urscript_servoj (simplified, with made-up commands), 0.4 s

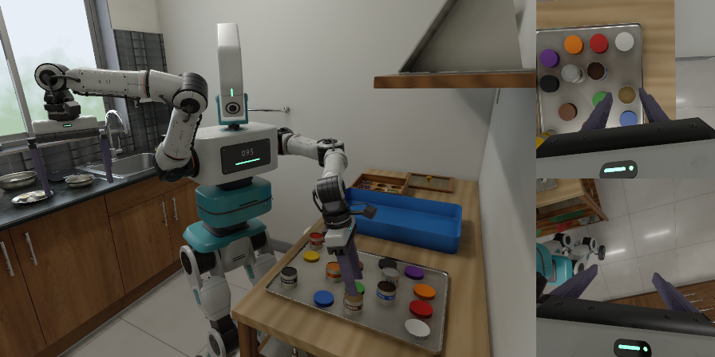R joints 136 -4 65 107 38 97 64, 139 -507 359, 0 0 -100, 0 -100 0, 128. L joints 93 -6 -96 47 -100 85 -99, 617 -1 90, 25 13 -96, 46 -89 0, 62. Torso joints 333. Base. Camera 1034 -586 614, -76 57 -32, 61 79 -3
right: servoj([2.3736, -0.0751, 1.1394, 1.8636, 0.6593, 1.6881, 1.1089])
right: rq_move(0)
left: servoj([1.6180, -0.0970, -1.6706, 0.8270, -1.7444, 1.4813, -1.7231])
left: rq_move(132)
set_torso([0.333])
set_base([0.000, 0.000, 0.0000])

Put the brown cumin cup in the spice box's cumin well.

left: servoj([1.5460, -0.1039, -1.7097, 0.8159, -1.7829, 1.4067, -1.7037])
left: rq_move(166)
set_base([0.000, 0.000, -0.0004])
